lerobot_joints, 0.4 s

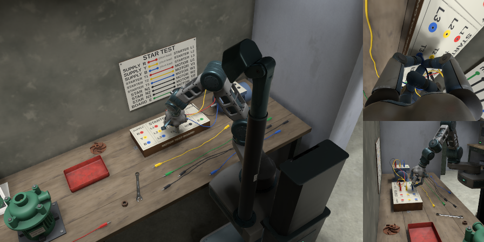R joints 17 -58 25 118 24 23 50, 598 110 867, 39 -16 -91, 84 -34 42, 0, tips 0 -20 157, 12 0 152, 0 -23 98, -6 0 151. Torso joints 571. Base. Camera -532 624 2006, 67 -32 -67, -49 -87 -7
{"j1.pos": 17.0, "j2.pos": -57.9, "j3.pos": 24.8, "j4.pos": 118.0, "j5.pos": 24.2, "j6.pos": 23.4, "j7.pos": 50.5, "grip.pos": 0, "thumb_x.pos": 0.0, "thumb_y.pos": -20.1, "thumb_z.pos": 157.0, "index_x.pos": 12.4, "index_y.pos": 0.0, "index_z.pos": 151.8, "middle_x.pos": 0.0, "middle_y.pos": -23.4, "middle_z.pos": 97.9, "ring_x.pos": -6.4, "ring_y.pos": 0.0, "ring_z.pos": 151.2, "t1.pos": 570.9, "forward.pos": 0.0, "left.pos": 0.0, "turn_left.pos": 0.0}

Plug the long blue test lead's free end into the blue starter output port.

{"j1.pos": 16.9, "j2.pos": -57.9, "j3.pos": 24.8, "j4.pos": 118.0, "j5.pos": 24.1, "j6.pos": 23.3, "j7.pos": 50.5, "grip.pos": 0, "thumb_x.pos": 0.0, "thumb_y.pos": -20.2, "thumb_z.pos": 156.9, "index_x.pos": -0.9, "index_y.pos": 0.0, "index_z.pos": 144.7, "middle_x.pos": 0.0, "middle_y.pos": -23.9, "middle_z.pos": 97.9, "ring_x.pos": 7.6, "ring_y.pos": 0.0, "ring_z.pos": 141.2, "t1.pos": 570.9, "forward.pos": 0.0, "left.pos": 0.0, "turn_left.pos": 0.0}
